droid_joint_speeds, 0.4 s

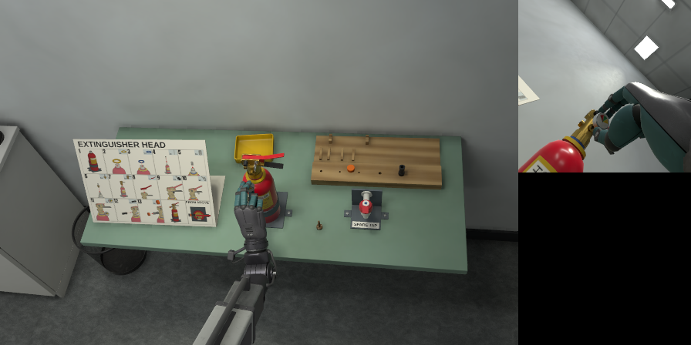R joints -4 55 85 -13 73 -2, 698 109 265, 98 19 0, -4 21 98, 24, tips 15 28 122, 23 67 122, 6 67 123, -8 28 65, -17 31 57. Torso joints 707. Base. Camera 10 -346 1557, 48 28 -83, 30 -94 -15

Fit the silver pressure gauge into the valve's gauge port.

[0.01, 0.00, 0.002, -0.01, 0.00, 0.01, 0.89, 0.000, 0.000, 0.000, 0.000, 0.000, 0.000, 0.000, 0.000, 0.000, 0.000, 0.000, 0.000, 0.000, 0.000, 0.000, 0.000, 0.000, 0.000, 0.000]
